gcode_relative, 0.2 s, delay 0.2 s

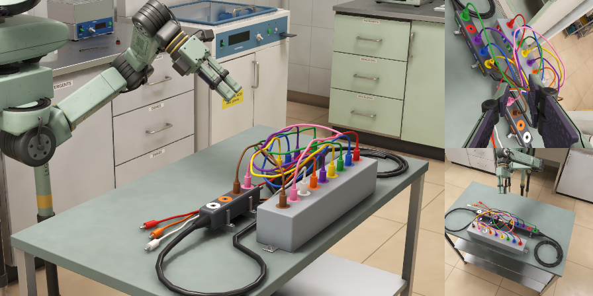R 708 207 1119, 69 29 -66, 70 -46 54, 26. Base. Camera 1684 -1161 1576, -55 76 -33, 81 59 1

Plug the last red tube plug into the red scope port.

G91 G1 X-4.2 Y-47.1 Z-3.5 A-4.6 B6.0 C-3.2 S26.3
